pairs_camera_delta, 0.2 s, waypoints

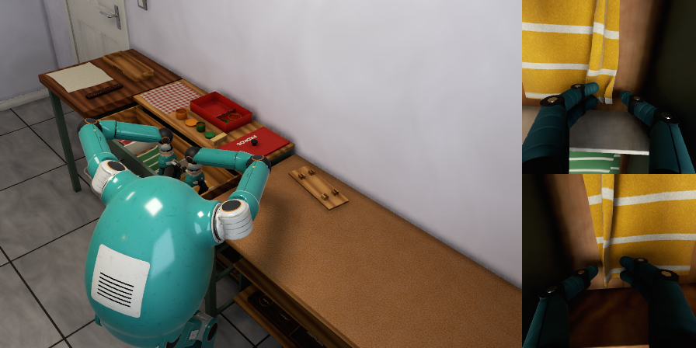R -283 105 2022, -6 77 64, 73 -40 55, 30, tips 0 -24 146, 12 23 146, -12 23 147. L -409 30 2107, -2 80 60, -71 41 -58, 30, tips 0 24 145, 12 -22 147, -12 -23 147. Base. Camera 2082, 5 -79 -61

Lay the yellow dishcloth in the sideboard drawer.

R: position x=+3 y=-19 z=-13 grip=+1 thumb thumb_x=+0 thumb_y=-1 thumb_z=+0 index index_x=+0 index_y=+0 index_z=+1 middle middle_x=+0 middle_y=+1 middle_z=+0 | L: position x=+2 y=-19 z=-13 rotation rx=+0.1 ry=+0.0 rz=+0.0 grip=+1 thumb thumb_x=+0 thumb_y=+1 thumb_z=+0 index index_x=+0 index_y=+0 index_z=+0 middle middle_x=+0 middle_y=+0 middle_z=+0 | base forward=+0 left=+0 turn_left=+0.0
